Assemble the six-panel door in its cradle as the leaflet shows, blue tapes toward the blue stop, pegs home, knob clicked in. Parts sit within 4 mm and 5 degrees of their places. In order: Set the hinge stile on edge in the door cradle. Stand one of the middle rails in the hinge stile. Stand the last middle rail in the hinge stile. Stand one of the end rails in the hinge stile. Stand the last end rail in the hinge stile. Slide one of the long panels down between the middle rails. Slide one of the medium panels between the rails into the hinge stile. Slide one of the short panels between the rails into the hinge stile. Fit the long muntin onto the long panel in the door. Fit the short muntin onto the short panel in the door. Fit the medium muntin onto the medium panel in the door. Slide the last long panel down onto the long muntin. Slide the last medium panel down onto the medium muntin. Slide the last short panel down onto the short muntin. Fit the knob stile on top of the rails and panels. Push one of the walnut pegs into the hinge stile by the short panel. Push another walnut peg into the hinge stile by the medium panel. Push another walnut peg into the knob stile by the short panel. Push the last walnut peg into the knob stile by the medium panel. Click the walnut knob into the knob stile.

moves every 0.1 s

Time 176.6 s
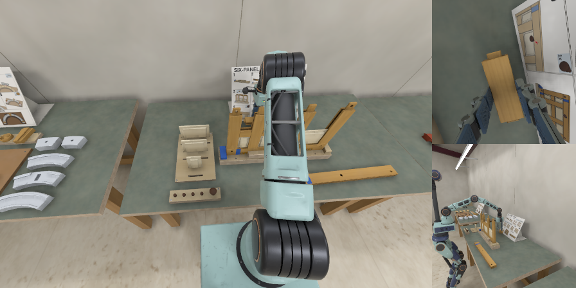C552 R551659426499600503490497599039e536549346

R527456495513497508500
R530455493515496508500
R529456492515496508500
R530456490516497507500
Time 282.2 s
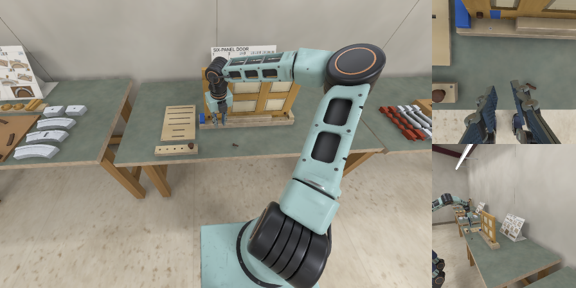C552 R501639393504599515592491538026e567545334

R510518500497482499500
R509517499498483499500e511516502
R509517498498483500500
R510517498497483500500
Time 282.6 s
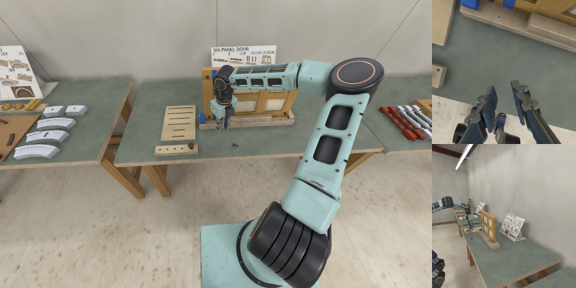C552 R506646392501599511578492561026e572551335

R509516499497483500500
R509517498497482500500
R510517497498482500500
R511517497498483500500
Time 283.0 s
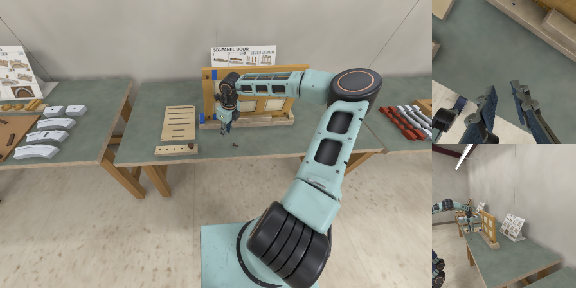C552 R510654391499600507559495580026e576557335

R511518498498483500500
R513519498497483500500e509517499
R514519497497484499500e509517499
R513518498498485499500
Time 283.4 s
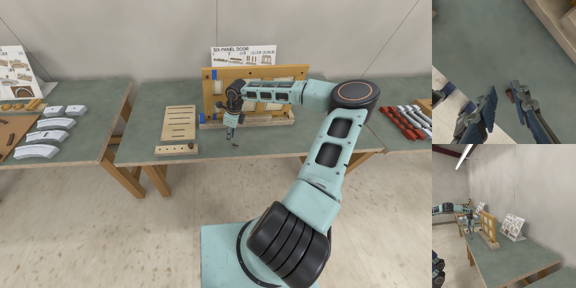C552 R515662390498600503537498593026e580564335

R511514498499489500500
R508509499499494500500
R504504499499497500500
hold
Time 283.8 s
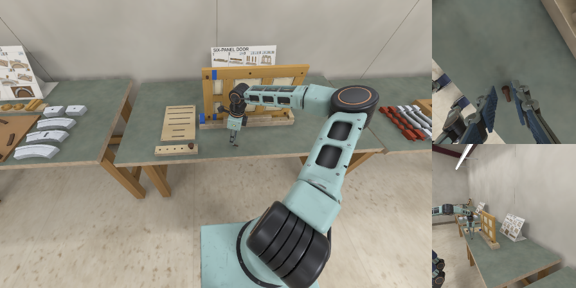C552 R518665390498600501529499596026e582567334

R500500500
hold
R500501500
R500505500501500501500
R500511501
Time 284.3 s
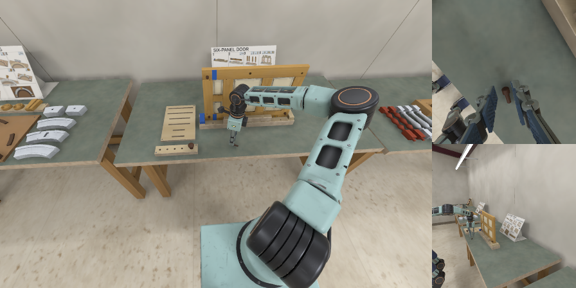C552 R518667390497600502529499596026e582567334

R500515501
R499515500500500501500
R500512500
R501507500
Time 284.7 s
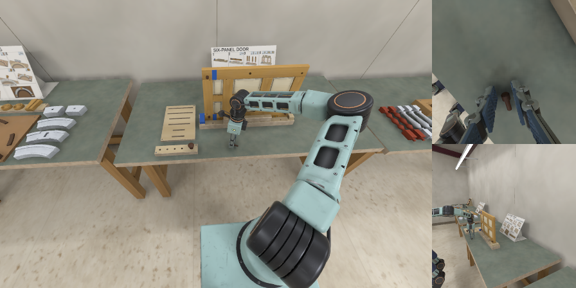C552 R518673390496600502529499596026e582571335

hold
hold
R500500500500500500474
hold
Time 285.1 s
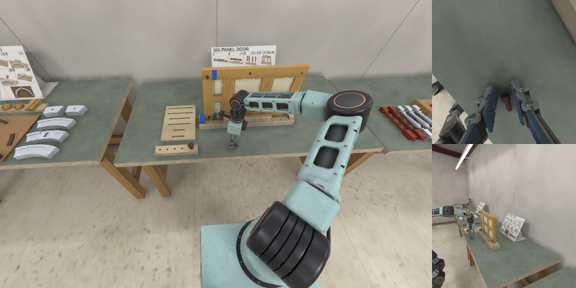C552 R518673390496600502529499596022e582571335

hold
hold
hold
hold
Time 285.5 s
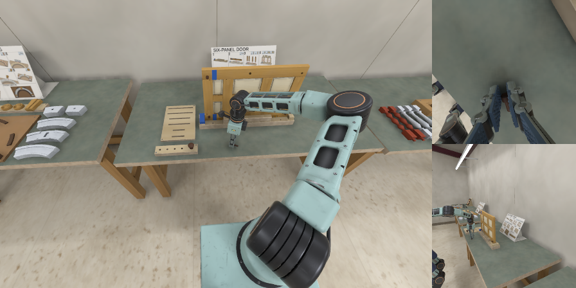C552 R518673390496600502529499596012e582571335

hold
hold
R500492500
R500485500
R501481498501499499500e504492495
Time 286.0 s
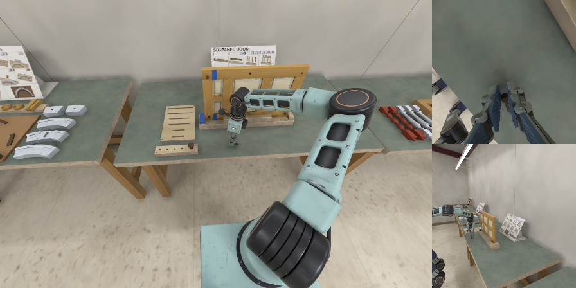C552 R518669390497600502529499596012e582569334

R502481494500497499500e504489494
R503482485500493499500e506485491
R505484476501489498500e510484487
R506486472501486497500e513485484
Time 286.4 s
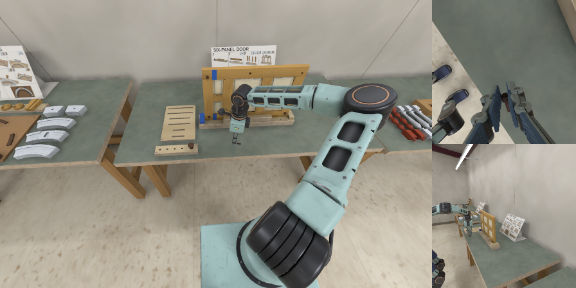C552 R520661383499600504516496599012e586563330

R506487471501484498500e511486484
R506489471500484499500e512488483
R506490473500486499500e513491483
R505493479500490499500
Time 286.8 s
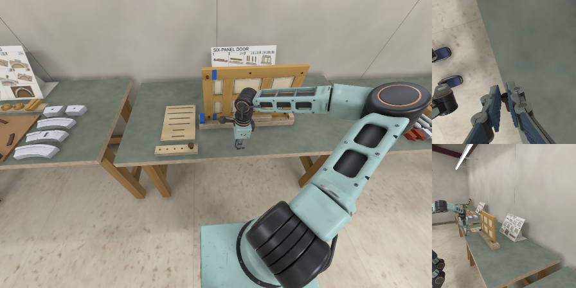C552 R523656370500600506494494600012e591557322

R502496486499494500500
R501499493499497500500
hold
hold
hold
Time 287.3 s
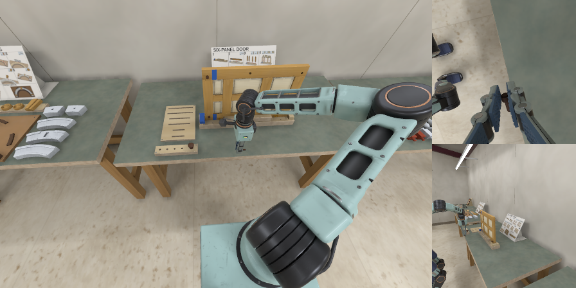C552 R523656368500600505490495599012e593556320

B500499500
B501496500
B502492500
B504488500
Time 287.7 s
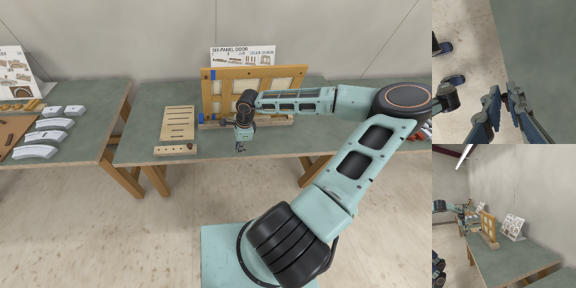C552 R523656368500600505490495599012e592556320

B505484500
B506480500
B507476500
B508473500
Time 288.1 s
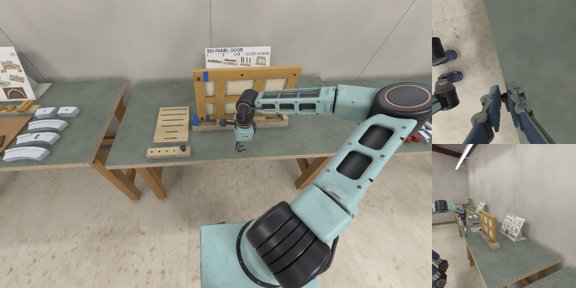C552 R523656368500600505490495599012e591556319

R500500500 B509470500
B510468500
B510467500
B510465500
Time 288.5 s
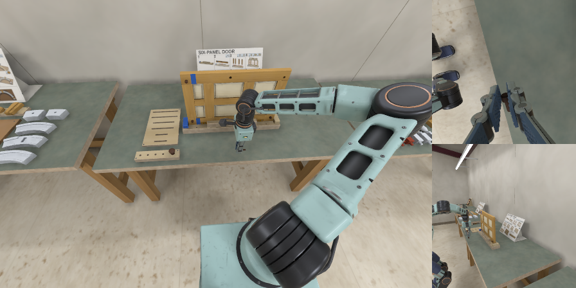C552 R523656368500600505490495599012e591556319

B511463500
B511462500
B511461500
B511461500
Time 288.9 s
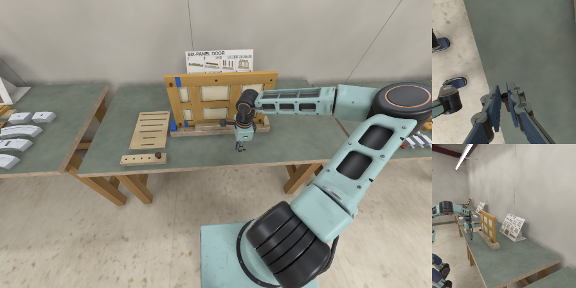C552 R523656368500600505490495599012e591556319

B512462500
B511464500
B510465501
B510468501
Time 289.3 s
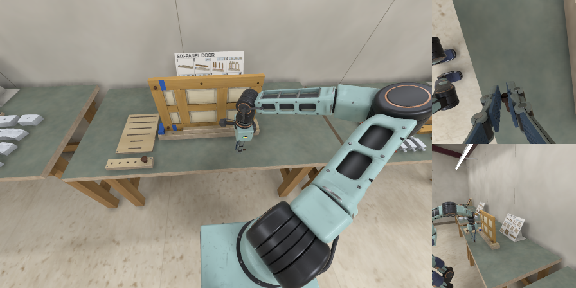C552 R523656368500600505490495599012e591556319

B509470500
B508472499
B507475500
B507479500
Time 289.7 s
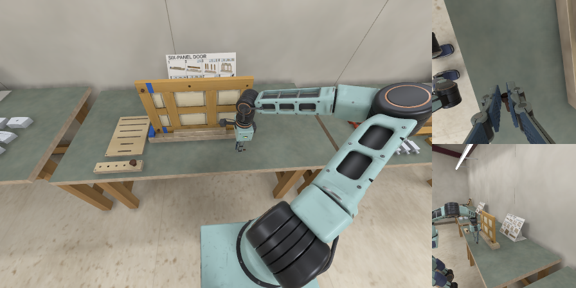C552 R523656368500600505490495599012e592556320

B505483500
B504486500
B503490500
B502494500
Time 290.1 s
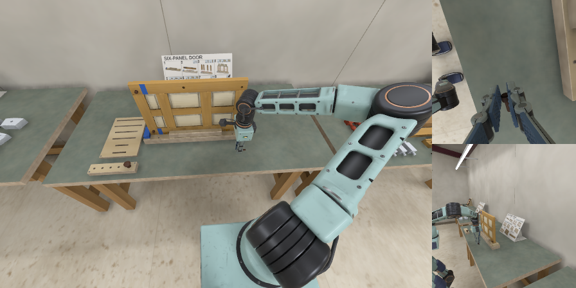C552 R523656368500600505490495599012e592556320

hold
hold
hold
hold
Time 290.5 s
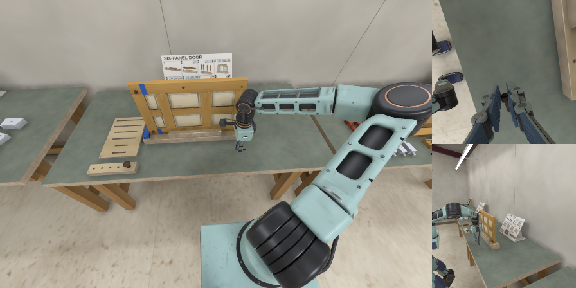C552 R523656368500600505490495599012e593556320

R500500501500497500500
R500499501500493499500
R499497502501488498500
R499495504501484498500
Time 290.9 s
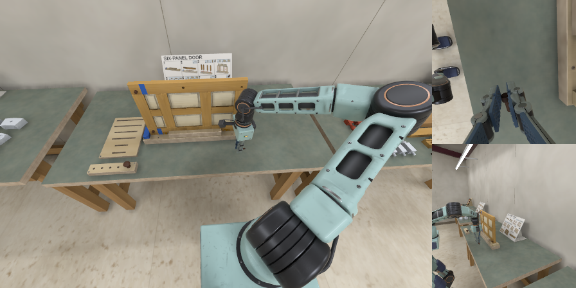C552 R523655368501600506477495597012e592556320

R500492505501481498500
R500489506501481498500e501499499
R500487506501482498500
R500486507501482498500
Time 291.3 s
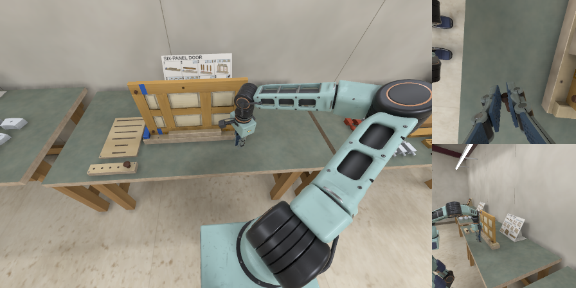C552 R523650371502600508450494587012e592555320

R500484508501481498500
R500482508501482498500
R501480509501482498500e500496498
R501478510501482498500e500497498
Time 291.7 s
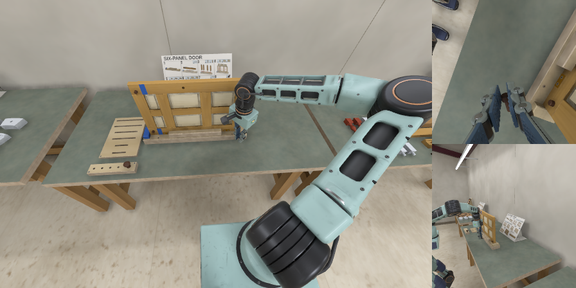C552 R523643374502599510430495572012e592552319

R501477510501482498500e499496498
R501475511501481498500
R501473511501481498500
R500471512501481498500
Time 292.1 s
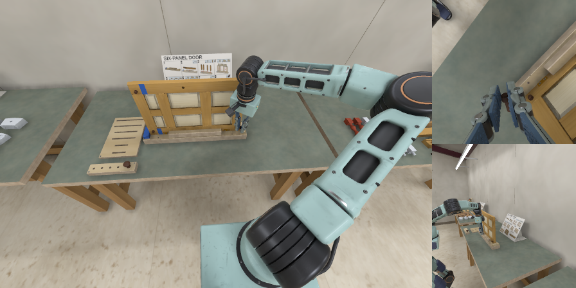C552 R523630380502599512411496546012e591550318

R500469513501482498500
R501468513501482498500
R501466513501481498500e497497501
R502463514501481498500
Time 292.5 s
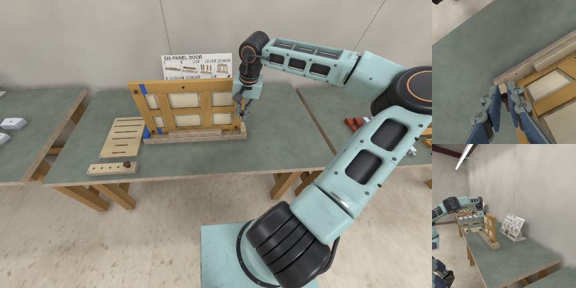C552 R523615385501599514402498519012e590547318

R502460515500482499500
R502461515500483499500
R501467514500486498500
R500476514501490498500
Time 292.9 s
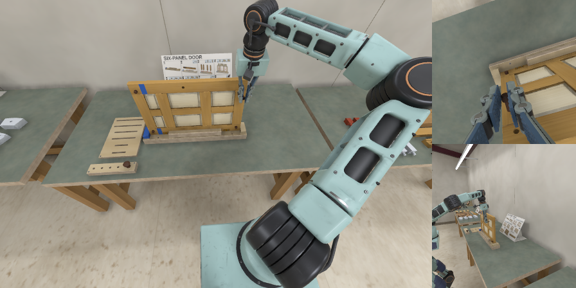C552 R524599392499599514400500495012e586544320

R499488515
R500496515500499500500
R500500510
hold
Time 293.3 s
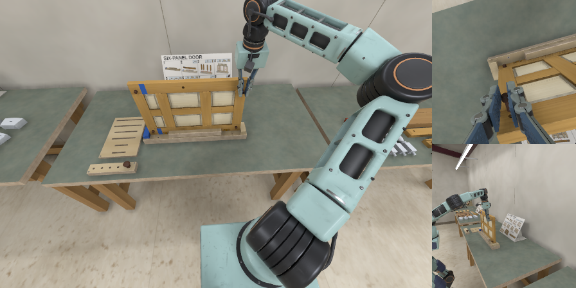C552 R524597397499599514400500493012e583544323

hold
hold
hold
R500500502
R501500503
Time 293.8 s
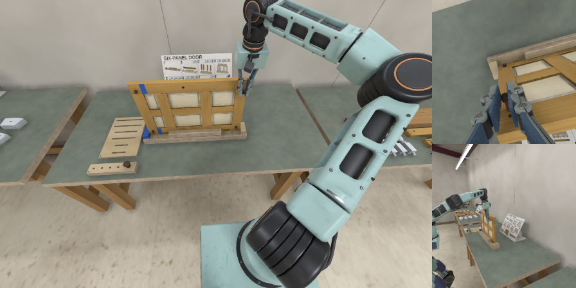C552 R524597397499599514400500493012e583544323

R500500505
R500500506
R499500506
R499500505
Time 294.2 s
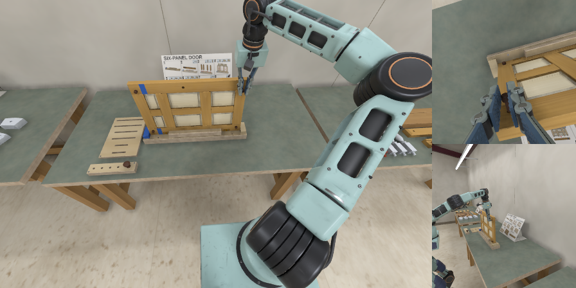C552 R524597399499599514400500493012e581544324

R500500505
R500500506
R500500506
R500500506
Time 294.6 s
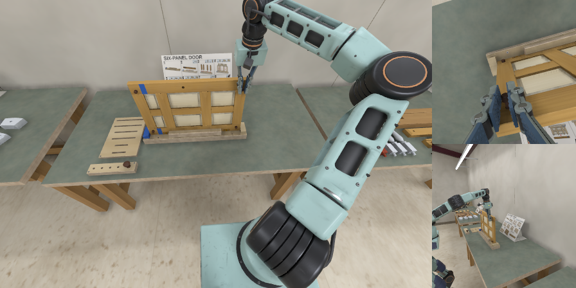C552 R524597401499599514400500493012e580544325

R499500506
R499500506
R500500506
R500500505
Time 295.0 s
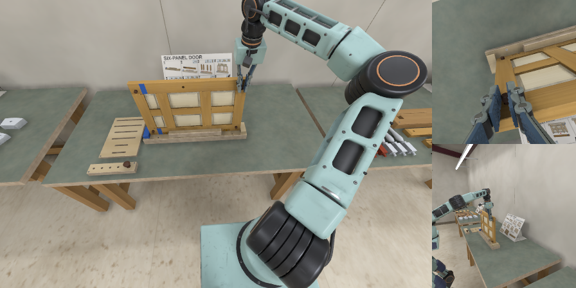C552 R524597404499599514400500493012e578545327

R500500503
hold
hold
hold
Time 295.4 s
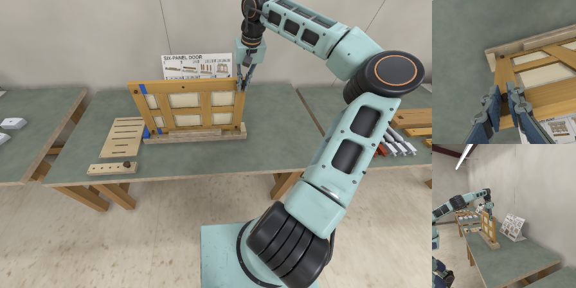C552 R524597405499599514400500493012e578545327

hold
hold
R500500500500500500510
R500500500500500500508
hold
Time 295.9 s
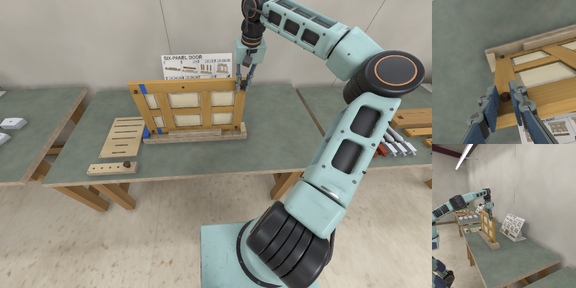C552 R524597405499599514400500493020e578545327

hold
R500499500
R500492497
R500485493
R496481489501500500500e502493495
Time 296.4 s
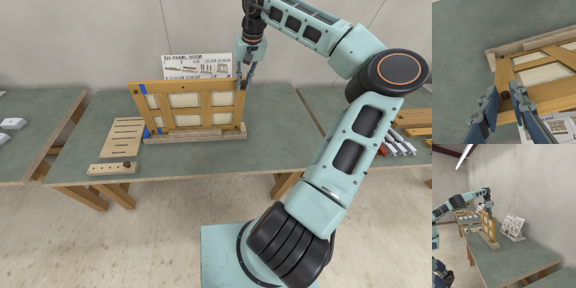C552 R524594403499599514400500493020e578543326

R489482487503499500526
R475491485506498501500
R462502483510498502500
R455510482513496503500
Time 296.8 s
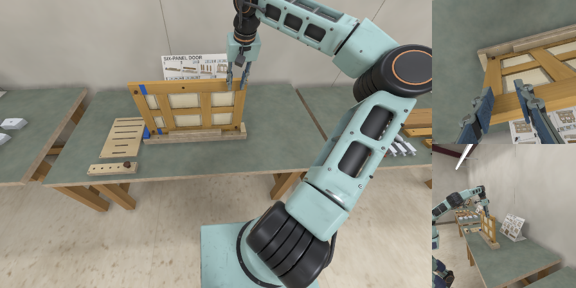C552 R516590398498598521400500491036e579540323

R455513482515494503500
R458514484516491503500e507502494
R461515486516489503500e506505497
R465516487515488503500e506506499
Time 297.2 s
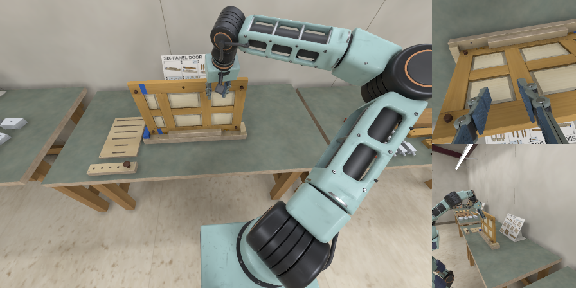C552 R495596390490589545402500479046e581539321

R468516488514487503500e505506501
R470516489513487502500e504508503
R471516489512486502500
R472516490511485501500
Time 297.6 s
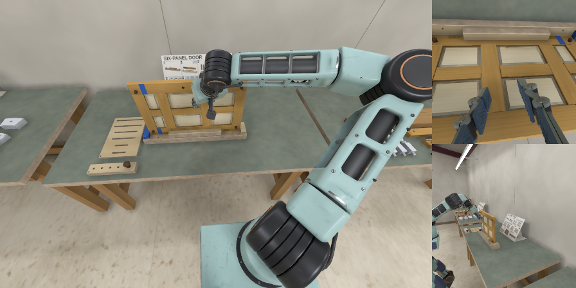C552 R481604384477578559408503460046e582542322

R475515491510484501500
R475515490510484501500e505518508
R476515490510483501500e505521509
R476515491509483500500e504520509
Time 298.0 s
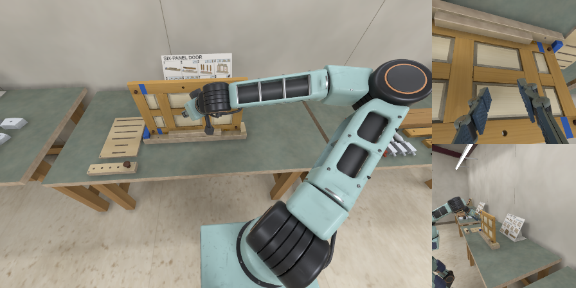C552 R472609381464569563419510443046e583549325

R478515492508483500500e504519507
R478515492507483500500e503519507
R478514492507483499500e503517507
R479514492506483499500e500515506
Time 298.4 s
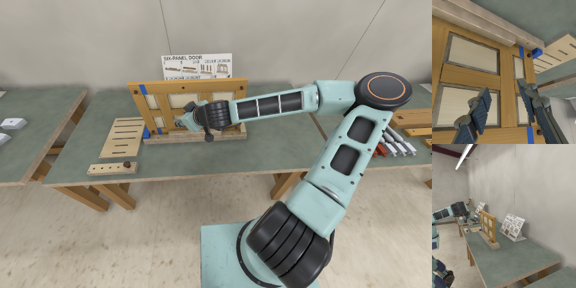C552 R461617377447561559438519424046e584557329

R479515492505482498500e498513506
R479515492505482498500e496508506
R479514492505482498500e494500505
R479514492504482497500e490495506
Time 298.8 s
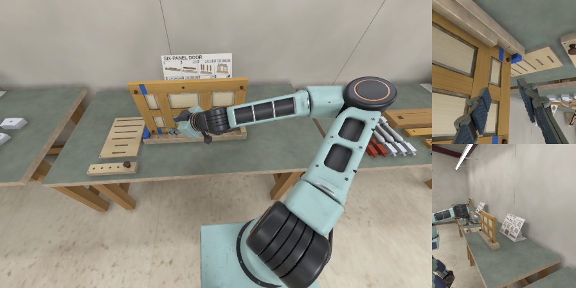C552 R451623373434559547461527412046e582560332

R480513493504482497500e486488506
R479514492503481496500e480482507
R479514492503482495500e471470507
R479515492503482495500e459457505
